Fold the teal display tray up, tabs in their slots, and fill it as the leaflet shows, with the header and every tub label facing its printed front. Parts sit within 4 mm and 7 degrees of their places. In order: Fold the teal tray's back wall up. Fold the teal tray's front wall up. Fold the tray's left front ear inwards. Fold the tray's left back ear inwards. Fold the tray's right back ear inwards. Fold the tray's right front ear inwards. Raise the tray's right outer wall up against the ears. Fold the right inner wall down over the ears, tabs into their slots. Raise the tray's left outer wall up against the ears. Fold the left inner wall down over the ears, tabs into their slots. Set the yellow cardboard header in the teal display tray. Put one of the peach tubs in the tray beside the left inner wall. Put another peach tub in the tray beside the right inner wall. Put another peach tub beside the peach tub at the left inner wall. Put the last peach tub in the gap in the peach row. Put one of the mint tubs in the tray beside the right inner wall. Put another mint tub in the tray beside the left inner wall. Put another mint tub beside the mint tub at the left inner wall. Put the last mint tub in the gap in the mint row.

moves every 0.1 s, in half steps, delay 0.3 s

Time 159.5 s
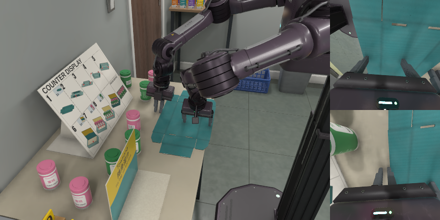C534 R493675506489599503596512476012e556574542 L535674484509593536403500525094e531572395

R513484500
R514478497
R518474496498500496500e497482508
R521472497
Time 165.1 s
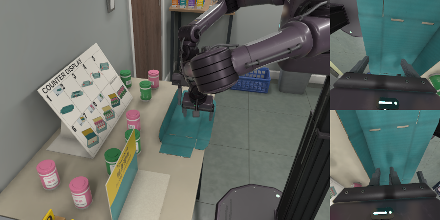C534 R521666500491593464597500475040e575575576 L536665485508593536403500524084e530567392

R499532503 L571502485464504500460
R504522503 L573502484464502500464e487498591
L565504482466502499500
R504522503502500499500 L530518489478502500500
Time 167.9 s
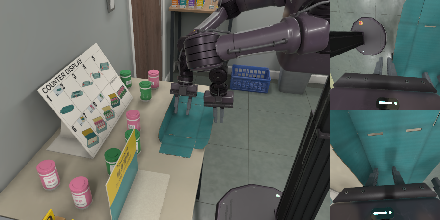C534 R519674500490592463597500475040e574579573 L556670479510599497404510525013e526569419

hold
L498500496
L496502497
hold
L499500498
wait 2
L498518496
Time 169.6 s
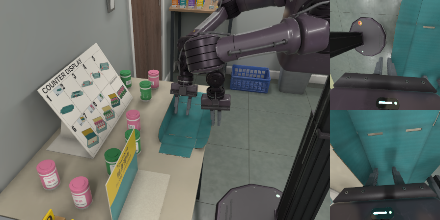C534 R519674500490592463597500475040e574580573 L553671479510599497404510525012e526569418

L464480495518498505500
L455484495521498506500
L451490495519498506500e507486445
L448496499516500505500e506486462
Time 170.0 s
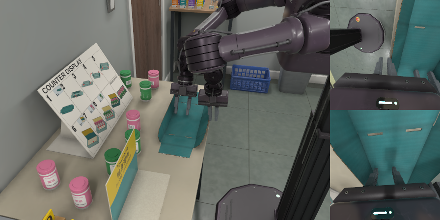C534 R519674500490592463597500474040e574580573 L549666480509599507403507525012e526566408

L451506504509500505500e503496483
L454514507
L463522507
L470526503
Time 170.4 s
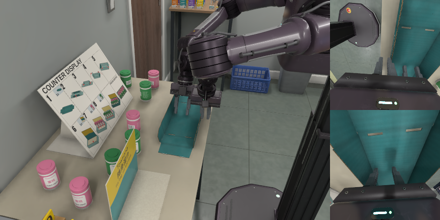C534 R519674500490592463597500474040e574580573 L539664480506598520403501526012e528564400

L483518502
L493508499
hold
hold
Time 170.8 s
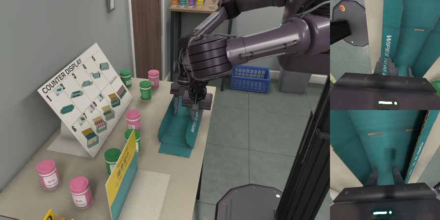C534 R519674500490592463597500474040e574580573 L532668481505598520403500525012e527566402

hold
L496504497
hold
L496504497
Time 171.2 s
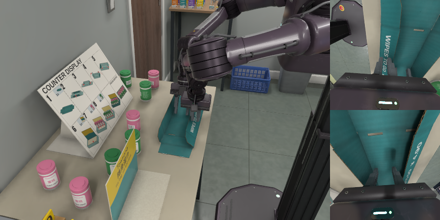C534 R519674500490592463597500474040e574580573 L532669482505598520403500525012e527566402

hold
hold
hold
hold
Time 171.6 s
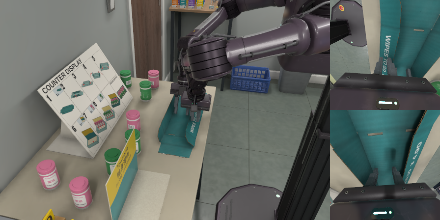C534 R519674500490592463597500474040e574580573 L532669482505598520403500525012e527566402

hold
L496484497
L496464497
R508518498 L497446499
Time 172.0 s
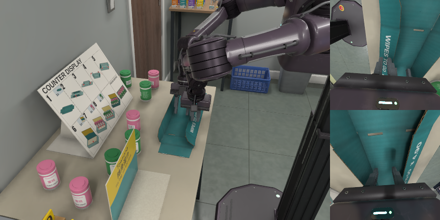C534 R519674500490592463597500474040e574580573 L532669482505598520403500525012e527566402

R512512492 L503442492
R518512482 L514464451492500502500e505470469
R524512472 L528490406487500504500e514478451
R522518476 L535502385482500504500e518486438
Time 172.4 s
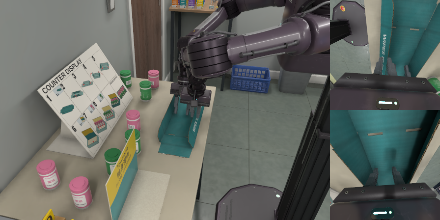C534 R519674500490592463597500474040e574579573 L531660481505598520403500525013e527561399

R515522486 L535504380482500504500e524490439
L532506384482500504500e525488438
L529506392484500503500e530490443
R510522493 L518504433489500501500
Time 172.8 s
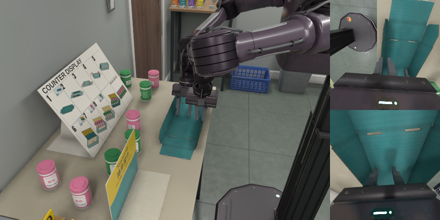C534 R521674497490593464597501474040e574580573 L537658462502600510403500525013e531557386

hold
hold
hold
hold
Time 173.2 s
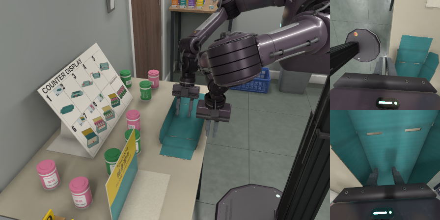C534 R521674497490593464597501475040e574580572 L542659443500600501403500525013e536556378

hold
L496500500
L490508503501502502500
L494548501
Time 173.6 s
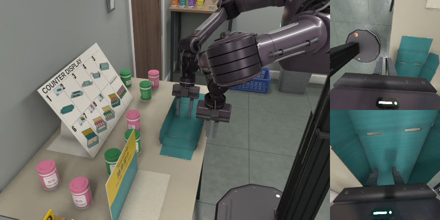C534 R521674497490593464597501475040e574580572 L542659444500600500403500525013e536556378

L499586498500500500500
L499576498
L489544501
L461516506
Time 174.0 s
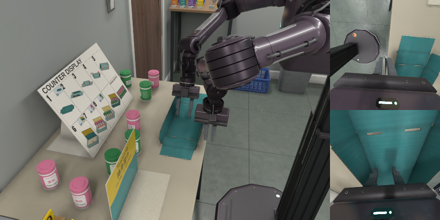C534 R521674497490593464597501475040e574580572 L541669444500600500403500526013e535561380

L432502511500500500500e486490522
L422498527e479490539
L429498546e475496554
L455498562e477506562
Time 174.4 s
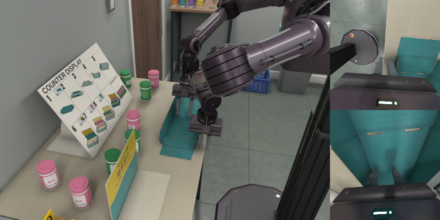C534 R521674497490593464597501475040e574580572 L533674445500600500403500526012e533563384

L483498571
L517500567
L532498556
L514486520
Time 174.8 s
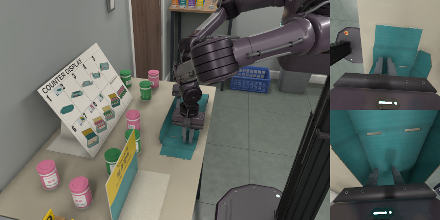C534 R521674497490593464597501475040e574580572 L522674458500600500403500526013e528564397

L485468487
L475436468
L475414463e506446457
L448438476e502458481
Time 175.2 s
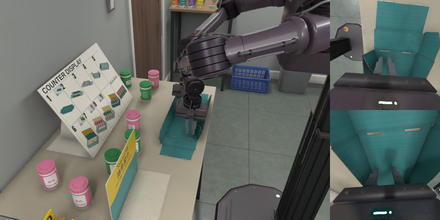C534 R521674497490592463597501475040e574580572 L524671464500600500403500526012e527564400

L414478489e497484508
L397498495e494494523
L397502495e490498534
L399500494e492500538
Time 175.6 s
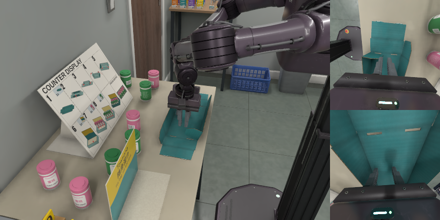C534 R521674497490593464597501475040e574580572 L513658459500600500403500526013e528555395

L403506494e491508545
L438546497e493530546
L479586497e498548541
L503578496
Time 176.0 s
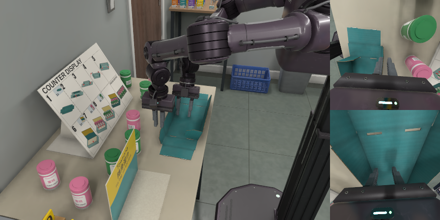C534 R521674497490593464597501475040e574580573 L490659458500600500403500526013e526556403

L515546495
L543520483
L572506474
L585498483
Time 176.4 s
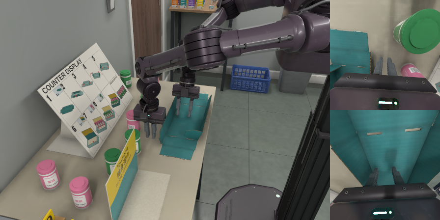C534 R521674497490593463597501475040e574580572 L488673458500600500403500526013e526563408

L585500501
L570502530e499506507
L551500553e492506538
L522498567
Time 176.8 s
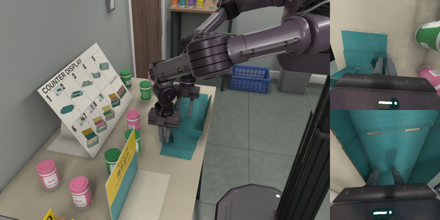C534 R521674497490593464597501475040e574580572 L505674455500600500403500526012e528563398

L501498566
L502486526
L510468479
L506436457
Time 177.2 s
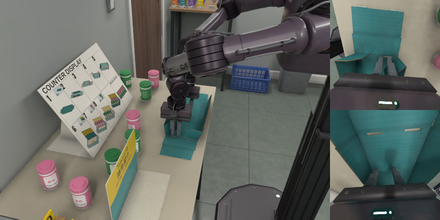C534 R521674497490593463597501475040e574580572 L511674469500600500403500526012e526565408

L502414463502500499540
L515438499510500497540e505468469
L530476534518500496540
L538496550522500494540
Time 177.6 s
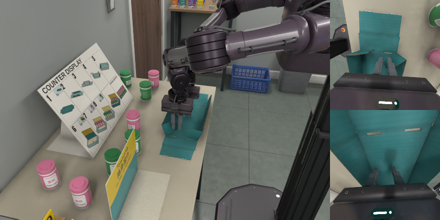C534 R521674497490593464597501475040e574580572 L512661463500600500403500526013e527558399

L535500549521500492540
L521500530513500496540
L508500507504500500540
L502500499500500500526
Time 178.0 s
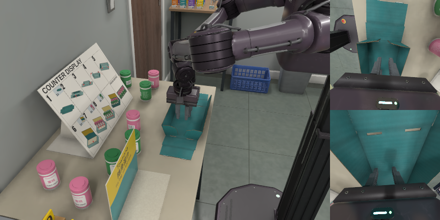C534 R521674497490593463597501475040e574580572 L520658473504599515403500525035e528559396

hold
hold
hold
R510496493 L500510496
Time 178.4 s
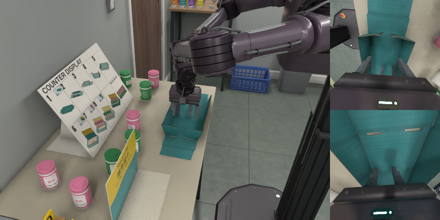C534 R521674497490593463597501475040e574580572 L521658474504599516403500525076e528560396

R510464493500500500473 L500522496
R502422495500500500500 L501544497
R500404509502500499500e492450515 L504560500
R486438554514500497500 L504560500
R469480600526500494500 L503550501e500524518
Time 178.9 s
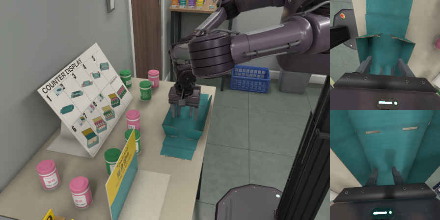C534 R521669496490593464597500475040e574577574 L520662474504599516403500525076e528562396

R461500620530500489500 L500540500e500516513
R458504623533500490500 L500530500e501514511
R460502622533500490500 L500518500
R463510614531502491500
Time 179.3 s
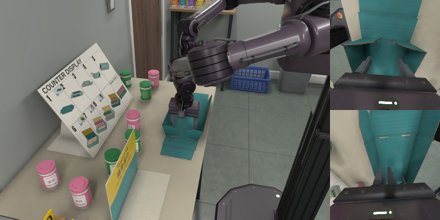C534 R517658510493597476597501474013e571567576 L520674474504599516403500526076e528568399

R474550573520502495500
R488588526
R501580502 L502518499
R513546496
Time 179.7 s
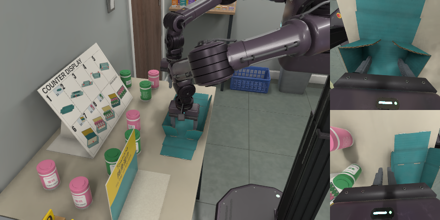C534 R508660535500600498596500474013e567565570 L520675474504599516403500526076e528568400

R547518492
R580504485
R585498469e529500537
R573500453e512500514
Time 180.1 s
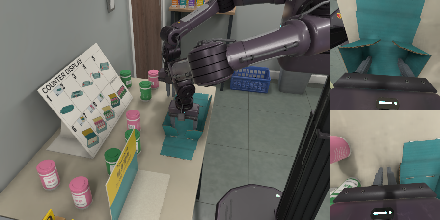C534 R510674536500600500596500474013e568571570 L520675474504599516403500526076e528568400

R543500439
R514500429
R485500429
R468498440
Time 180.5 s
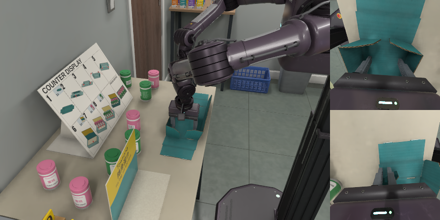C534 R527674528500600500596500474013e572572574 L520675474504599516403500526076e528568400

R488486475
R517468512
R525434532
R517412534e515444539
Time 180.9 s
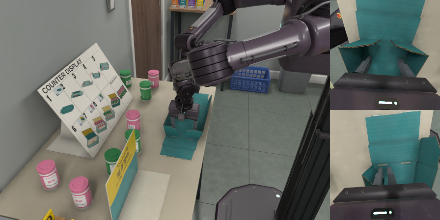C534 R523674514500600500596500474013e566573567 L520675474504599516403500526076e528568400

R508440521e506454522
R504480507
R501498502
R500500500
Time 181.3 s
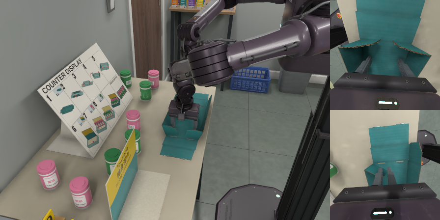C534 R527660520499600499596501474013e570564575 L520675474504599516403500526076e528568400

hold
hold
R500500500
R497502499
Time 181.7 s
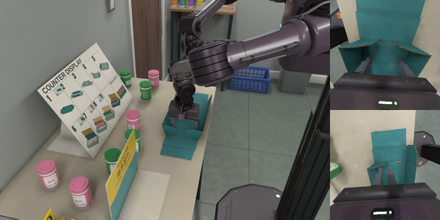C534 R528659520500600500596500474013e570564575 L520675474504599516403500526076e528568400

hold
hold
hold
R546500502
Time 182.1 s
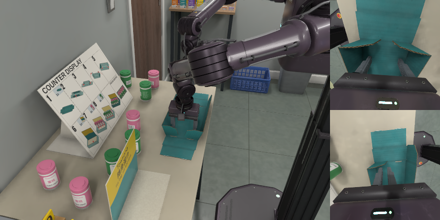C534 R527659520500600500596500474013e570564574 L520675474504599516403500526076e528568400

R589500503e531492536
R607500505e534484537
R605498504e535488534
R605500504
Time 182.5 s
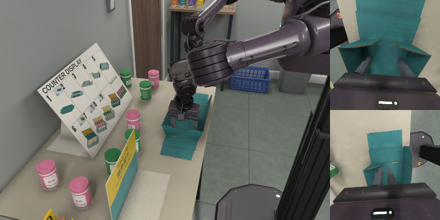C534 R537659520500600500596500474013e573564579 L520675474504599516403500526076e528568400

R597510503
R563550500
R522586500
R500576500
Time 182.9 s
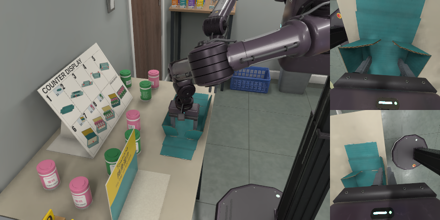C534 R560660521499600500596500474013e582563586 L520675474504599516403500526076e528568400

R486544503e490512489
R456516515e486494489
R426502525
R414498515
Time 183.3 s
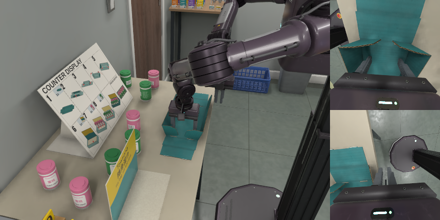C534 R561674522500600500596500474013e582570584 L520675474504599516403500526076e528568400

R416498497
R429498468
R449498445
R480498432
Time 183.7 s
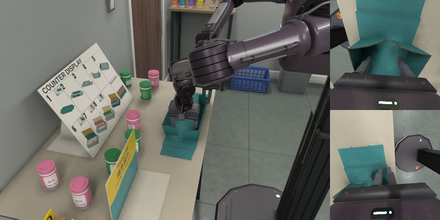C534 R544675524500600499596500474013e577569580 L520675474504599516403500526076e528568400

R501496435
R500486473
R491470518e501474511
R493436539
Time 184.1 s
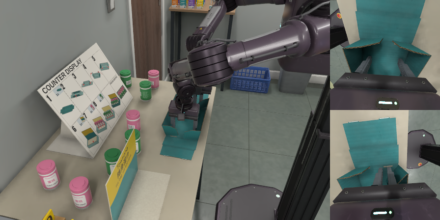C534 R538674511500600500596500474013e568572570 L520675474504599516403500526076e528568400

R501414542500500500540
R501436547500500500540
R495476554500500500540
R492494560502500499540
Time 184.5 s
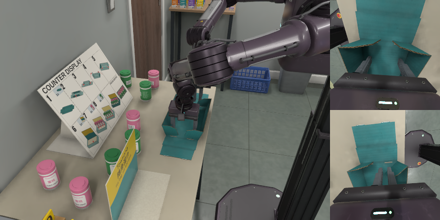C534 R537662517500600500596500474013e571564576 L520675474504599516403500526076e528568400

R492498557502500499540
R497498535500498500540
R499498512500500500540
R500500500500500500536
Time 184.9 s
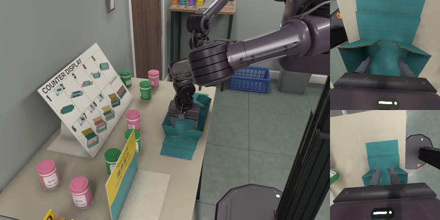C534 R536658529500600500596500474040e577561583 L520675474504599516403500526076e528568400

hold
hold
hold
R507512546502510504500
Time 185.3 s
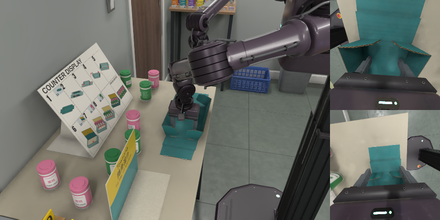C534 R536658531500600500597500474090e578561583 L520675474504599516403500526076e528568400

R514524591504520509500
R519530611504522513500e576498550
R518534600504520513500
R509550560502516508500
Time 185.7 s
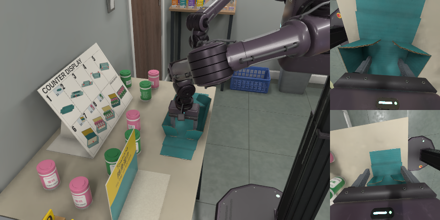C534 R537661540497600502594504467090e585561588 L520675474504599516403500526076e528568400

R503566516502512504500
R497550495
R497522490501502502500
R497506484501500502500 L501518497503500501500
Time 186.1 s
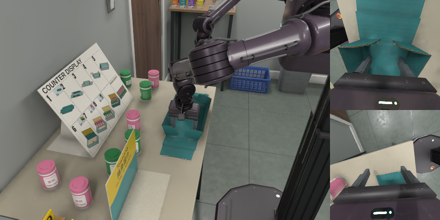C534 R539672554490599504589511456090e593564593 L520675474504599516403500526076e528568400

R494504474
R494504474
R495504480498502501500
R496500487
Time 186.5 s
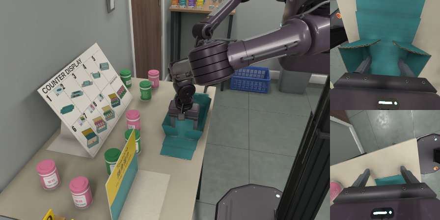C534 R539674552491599506589511456090e591566591 L520675474504599516403500526076e528568400

R496496487
R497488484 L502518499
R496480482496504502500
R495474480496504500500
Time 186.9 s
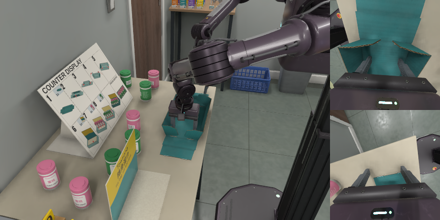C534 R539674552491599506589510456090e590566591 L520675474504599516403500526076e528568400

R493472477495504498500
R493474472
R491476469494504501500e488490495
R490482461493504499500
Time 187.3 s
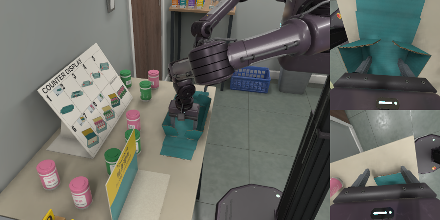C534 R539669551493600506589509456090e590564591 L520675474504599516403500526076e528568400

R487488455
R484500450495500503500
R484518450496496506500
R488544457499492507500
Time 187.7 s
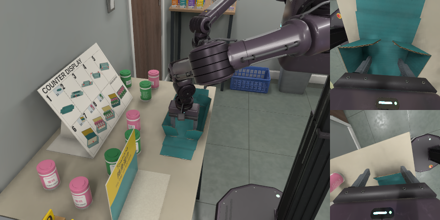C534 R537664546495600505590506456090e587562589 L520675474504599516403500526076e528568400

R491570473501492506500
R493570490502494508500
R498544501501498506500
R500522500
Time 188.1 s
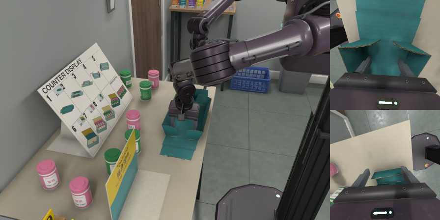C534 R535669538496600502593505464091e582566585 L520675474504599517403500526076e528568400

hold
R500506500
hold
R500506500
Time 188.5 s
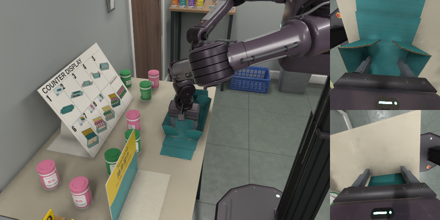C534 R535675539494600502593506465090e582568585 L520675474504599517403500526076e528568400

R498504492
R497502486
hold
R497500486
R497498488
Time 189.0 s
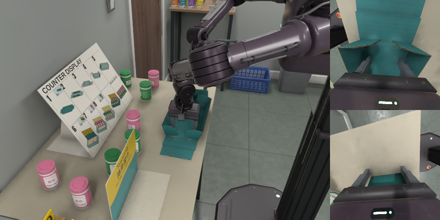C534 R535675539494600502593506465090e581568584 L520675474504599516403500526076e528568400

R497494488
R497486488497504499500
R498478487495508494500
R497476486492514488500
